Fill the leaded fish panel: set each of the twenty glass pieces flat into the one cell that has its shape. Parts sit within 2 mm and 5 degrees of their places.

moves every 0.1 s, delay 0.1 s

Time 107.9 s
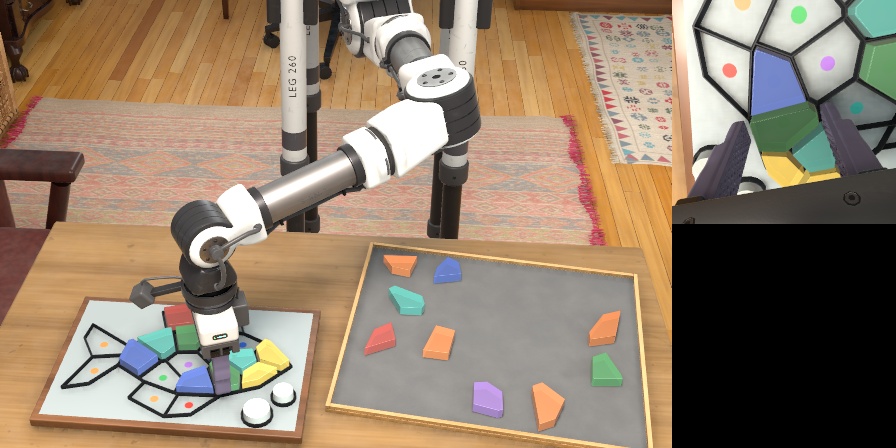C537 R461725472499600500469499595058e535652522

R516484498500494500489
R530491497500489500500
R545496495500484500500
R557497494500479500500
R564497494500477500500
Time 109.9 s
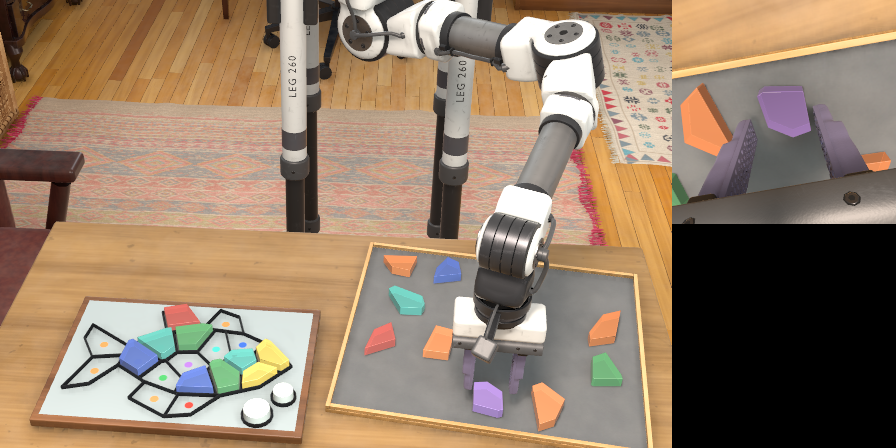C537 R550724464500600500401500513047e580649547

hold
R499504501500500499500
R499508501
R500511501
R500511500
R500510500
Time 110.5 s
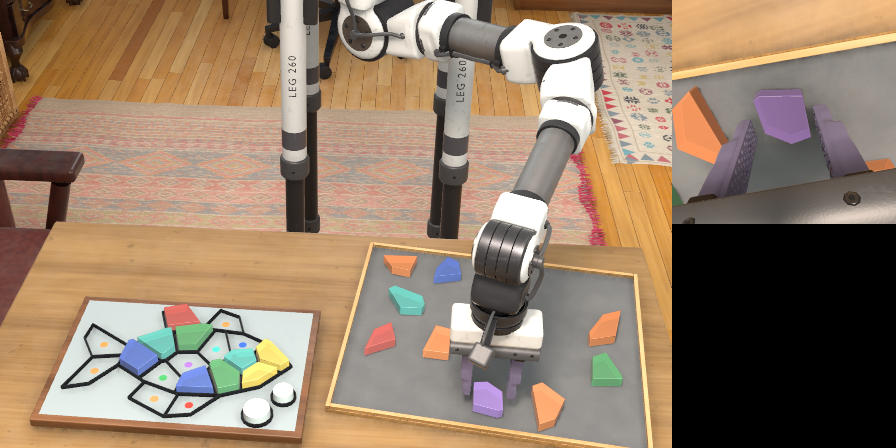C537 R550728465500600500401500513047e580651547

R500509500
hold
R500502500
hold
R500500500500500500483
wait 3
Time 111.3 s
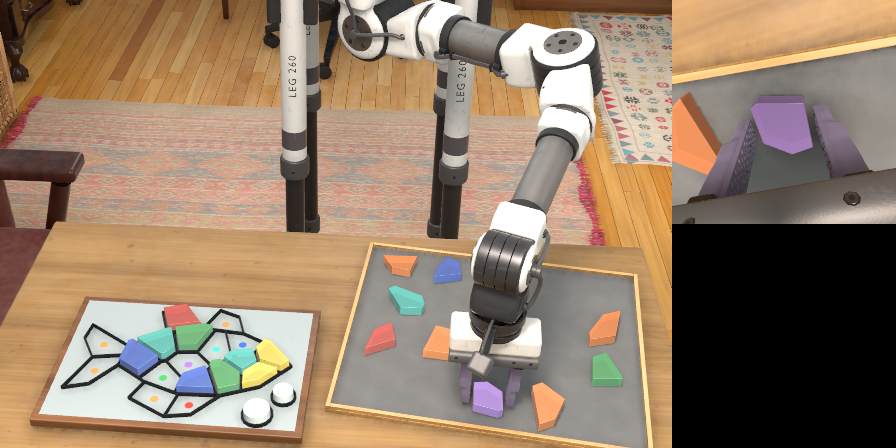C537 R550731465500600500401500513047e580652547

hold
hold
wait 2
R500494500500500500490
R499488500
R496480501499499500500
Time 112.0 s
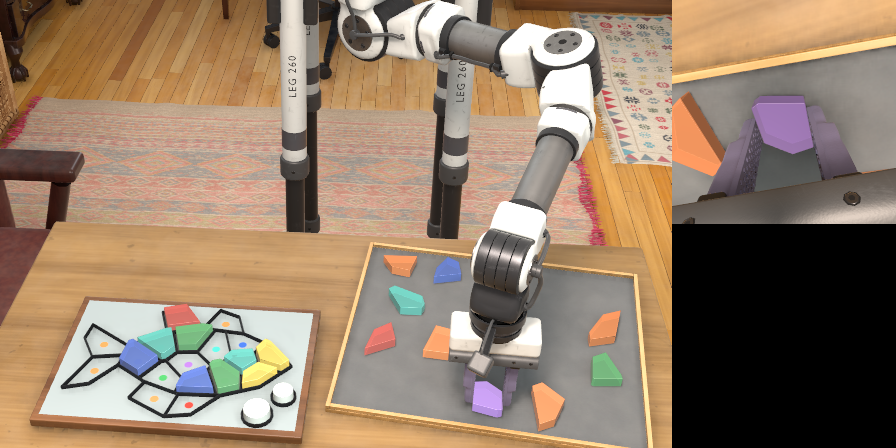C537 R550729465500600500401500513037e580651547

R490477502500497500500
R478479503500494500500
R464484505500492500500
R450489508500489500500
R441492509500486500500
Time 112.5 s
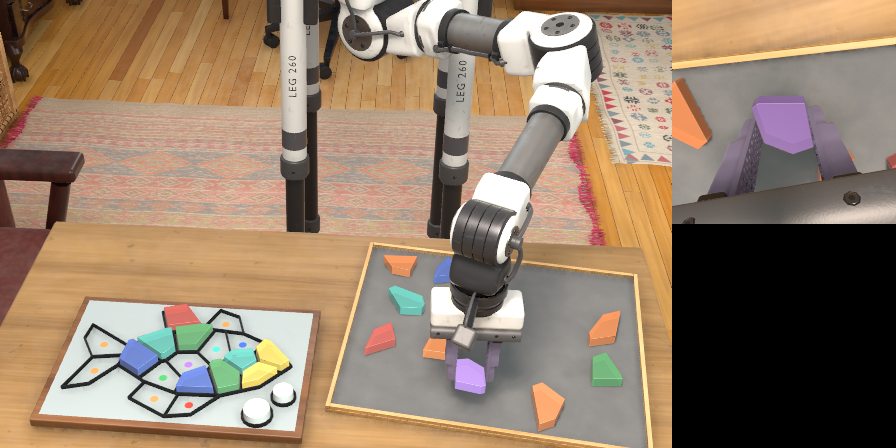C537 R539719466501600500400501503037e576644545

R436496510500485501500
R435499510500485501500
R435500510500485500500
R435500510500484500500
R435500511500484501500
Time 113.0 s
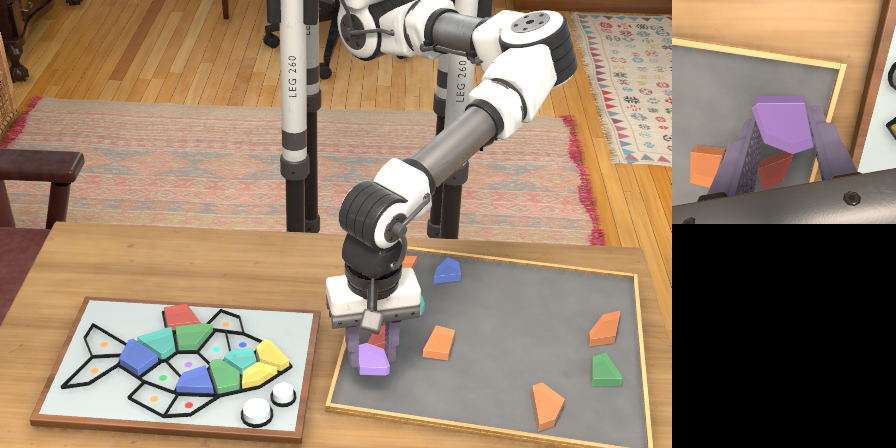C537 R505718471501600500403501476037e562641535

R436502511500485501500
R436504510500485500500
R436505510500485500500
R437506510500485501500
R441506509500486501500
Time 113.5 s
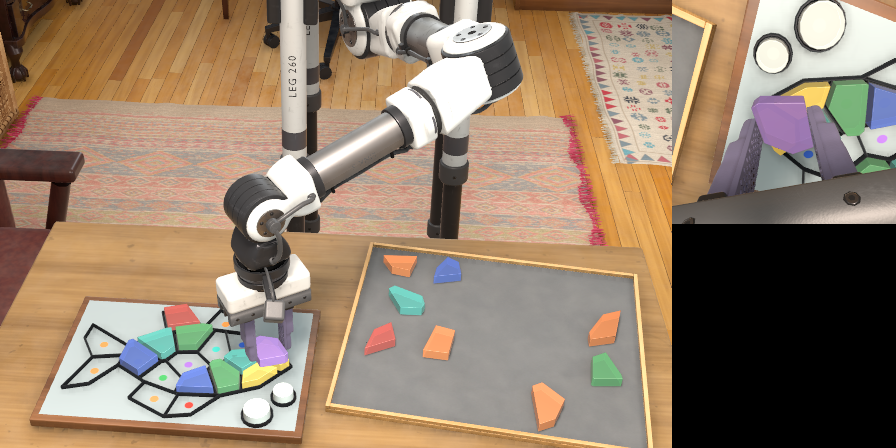C537 R470720476500600501414500450037e540641525

R451507508500488500500
R462506506500491500500
R476504504499494501500
R487502502
R495501501500499500500
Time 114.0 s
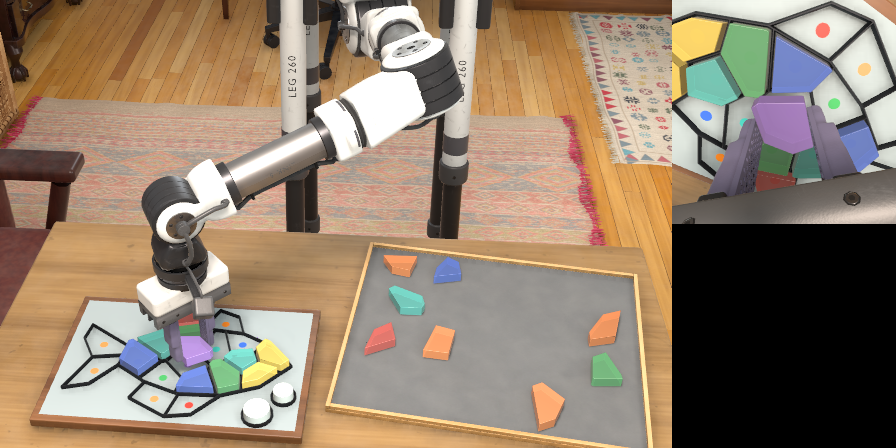C537 R450723479499600501423500436037e527643522

hold
R500500500
hold
hold
R500503500
R500506501
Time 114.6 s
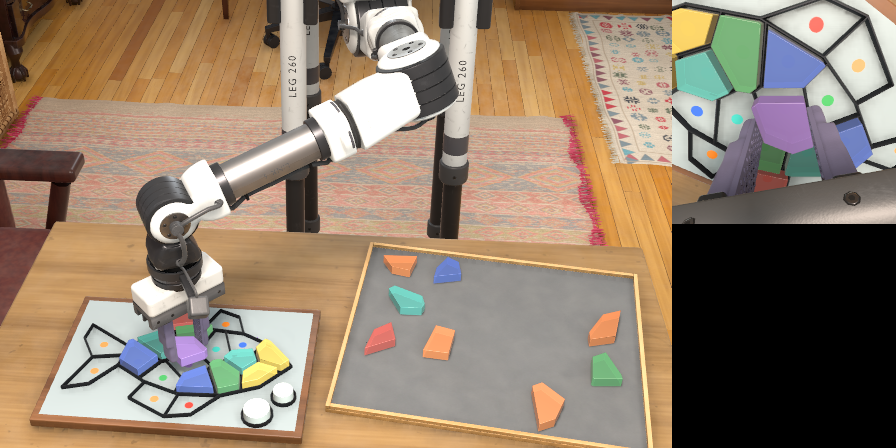C537 R449723480499600501424500435037e526644522

R500509501
R500509500500501501500
R500508500
R501506500
R501504500
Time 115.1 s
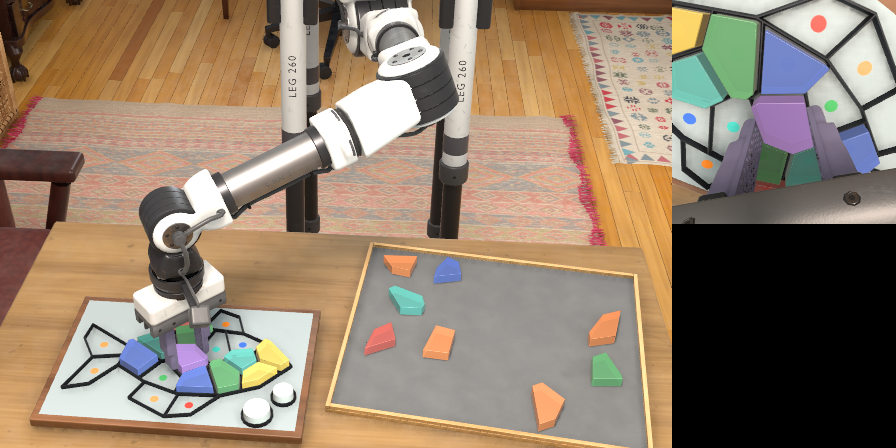C537 R449728480498600501423500436037e526646521

R500503500
hold
hold
R500501500500500500510
R500501500500500500506
hold
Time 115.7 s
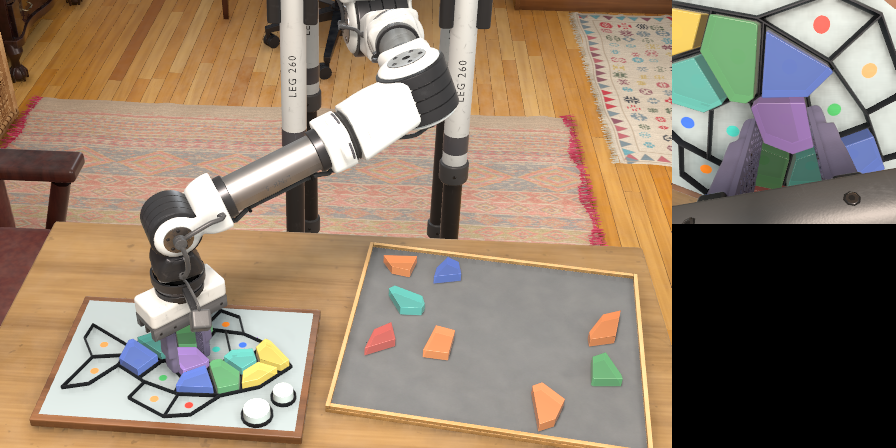C537 R449728480499600501423500436037e526646521

hold
hold
hold
R500499500
R500493500
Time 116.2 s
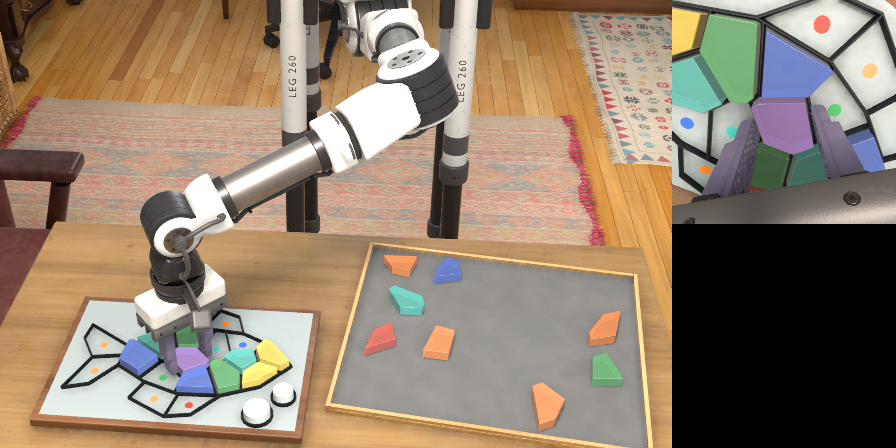C537 R449729480499600501423500436043e526647521

R500487500
R504483499
R510482499500500500505
R522487499500502500500
R536494499500503500500
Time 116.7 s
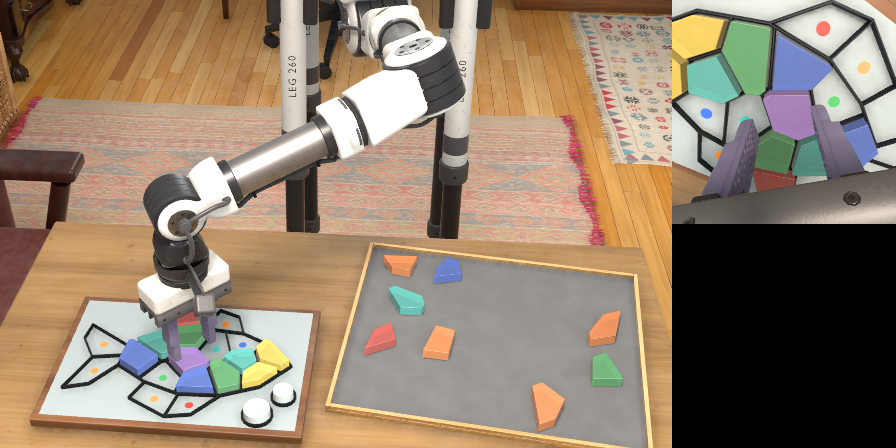C537 R454721480499600501423499437043e530642523

R550497498500504500500
R559497497500505500500
R563498497500506500500
R564499498500506499500
R564500498501506499500
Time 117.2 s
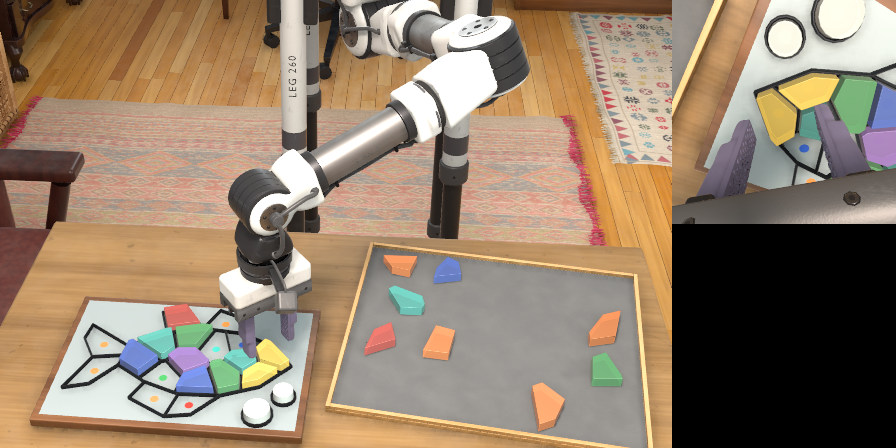C537 R484720479499600500417499444048e554638531

R564500498501505500500
R564500498500505500500
R565500497500506500500
R564500497500506499500
R564500497500505499500
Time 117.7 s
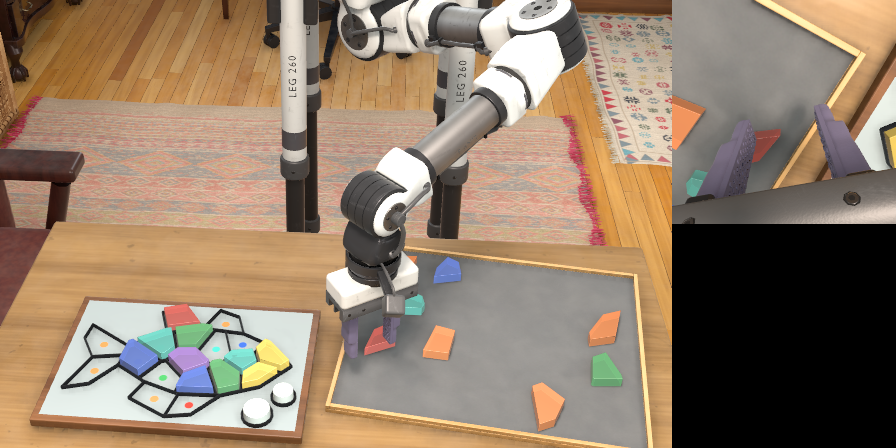C537 R518720478499600500412499453048e574638545

R564500498500505499500
R565501498500506500500
R565501498500506500500
R564502497500505499500e520510521
R564503497500505499500
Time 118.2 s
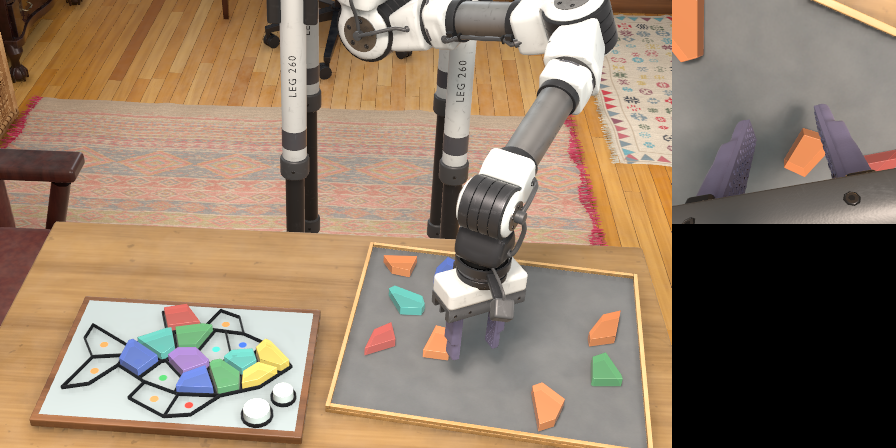C537 R552720477500600500407499462048e587641558

R563505497501506500500
R562506498501506500500
R558507498500505499500
R549507498499504499500
R538506499500503499500
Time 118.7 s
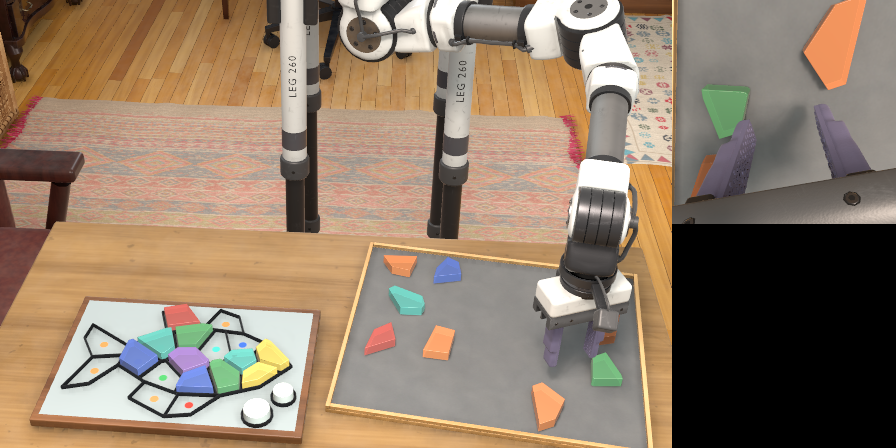C537 R583723476500600500404500471048e592647564

R524504499500502500500
R513502499
R505501500
R502501500500500499500
R500500500
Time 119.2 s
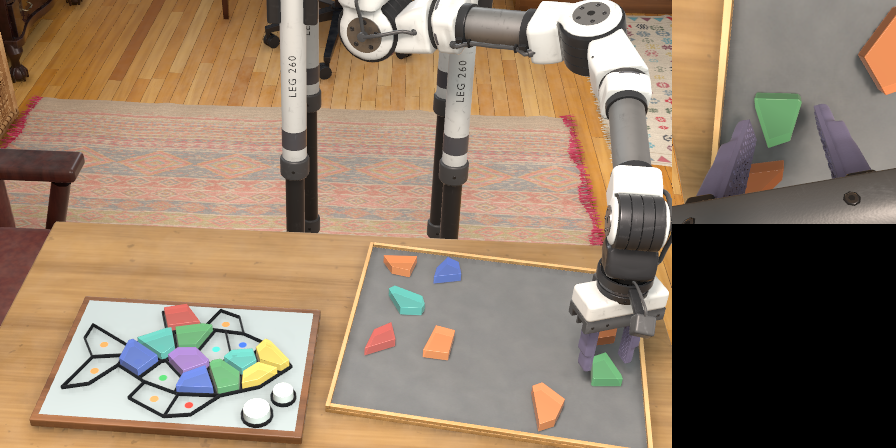C537 R590725476500600500404500473048e593649564

hold
R500500500
R501503500
R502507500
R501509500
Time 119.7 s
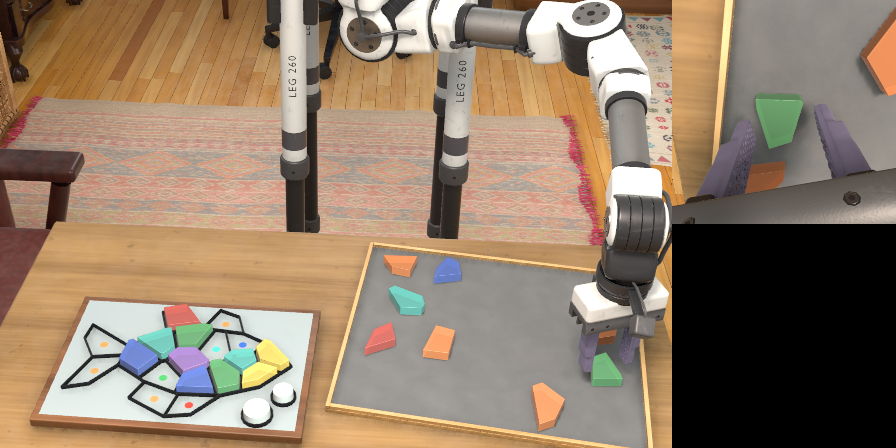C537 R591726476500600500404500473048e593649564

R501510500500501500500
R500509500
R500507500
R500504500
hold
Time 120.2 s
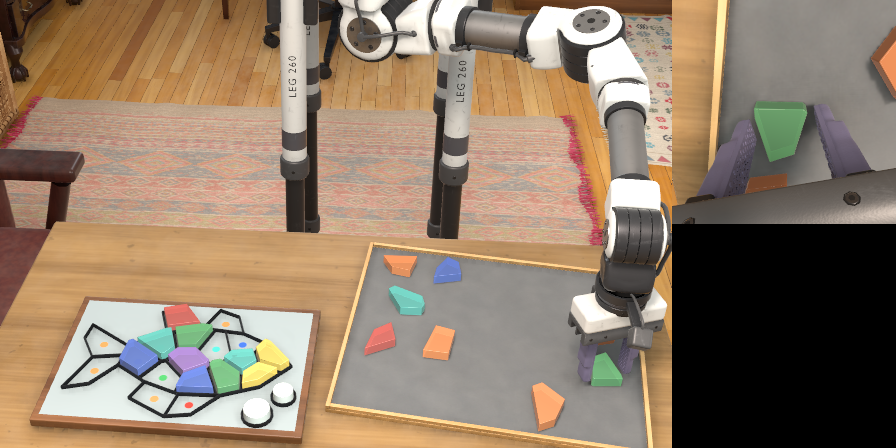C537 R591730476500600500403500474048e593652564

hold
R500500500500500500483
hold
hold
hold
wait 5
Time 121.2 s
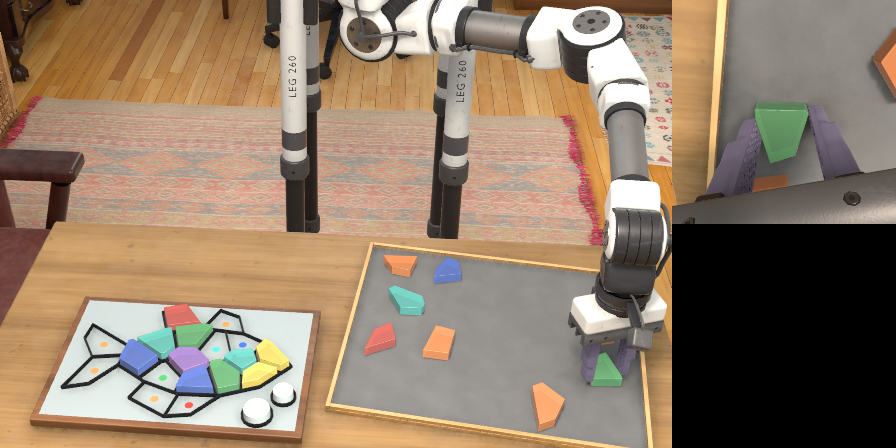C537 R591730476500600500403500474039e593652564

hold
R500494500
R499487500500500500490
R496480500500501500500
R491477500500504500500
R479479500501509500500
R465484500501515500500
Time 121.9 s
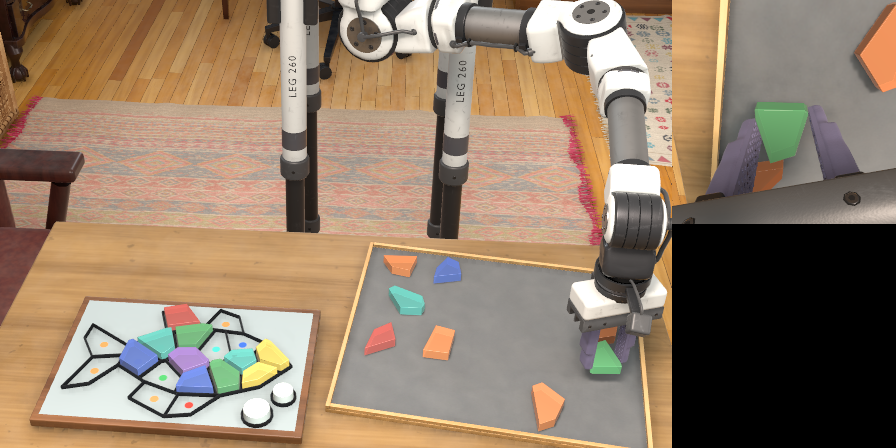C537 R588722476500600500402500478039e592646564

R451489500501521500500
R443492501501524500500
R438495500501526501500
R437499500502527501500
R437501500502527501500
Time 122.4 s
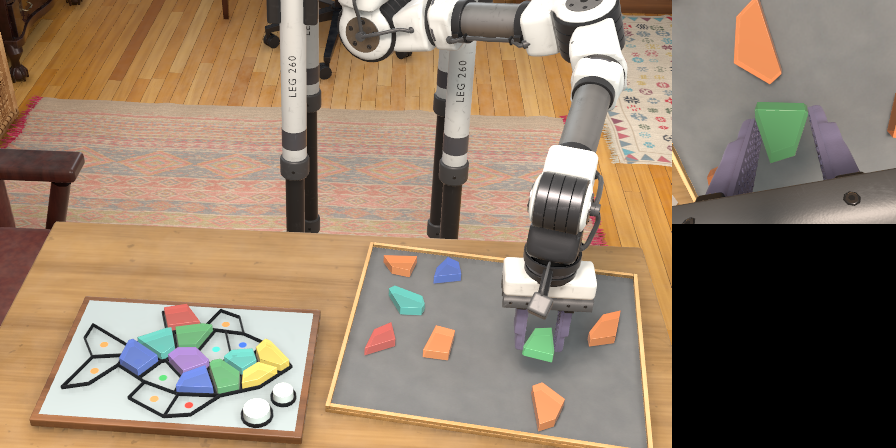C537 R560717476501600501402500519039e587643558

R437500500501527500500
R437499501501527501500
R437499501502527501500
R437500500502526501500
R437500500501526501500
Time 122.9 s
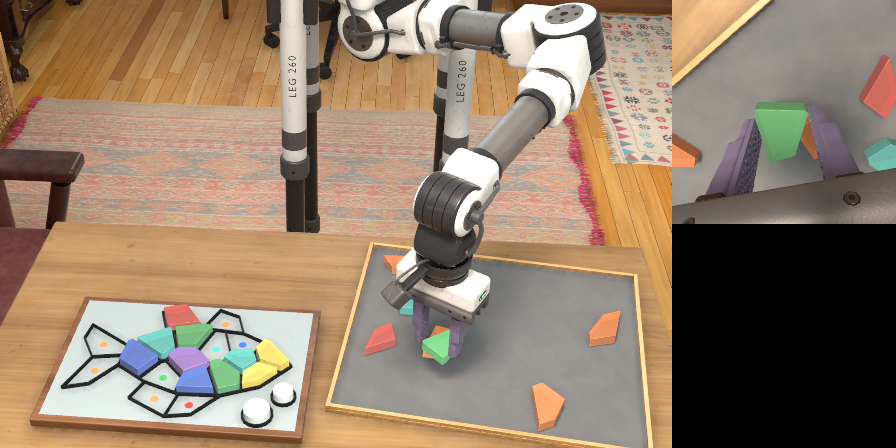C537 R527717476501600504423499564039e576644544

R437500500501527501500
R437500501501527501500
R437500501501526501500
R438500500502526501500
R438501500502527502500
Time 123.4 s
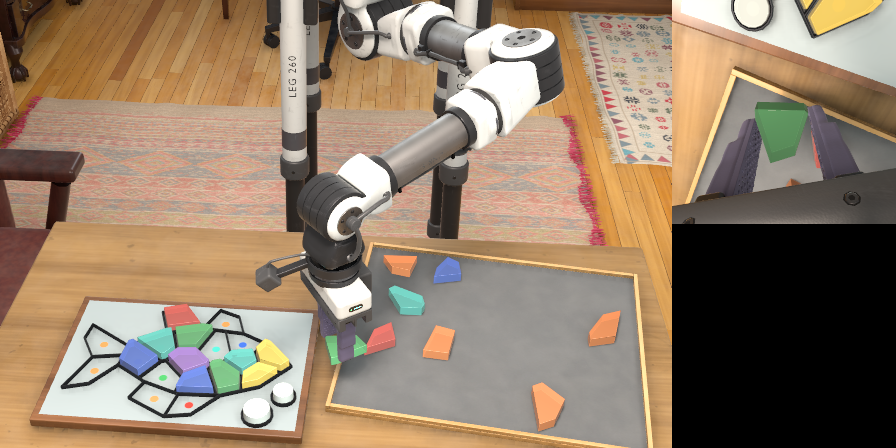C537 R494717476502600505462496592039e557647530

R437502500501527502500
R437504501501527501500
R437505501501526501500
R440506500501525502500
R443507500501524502500
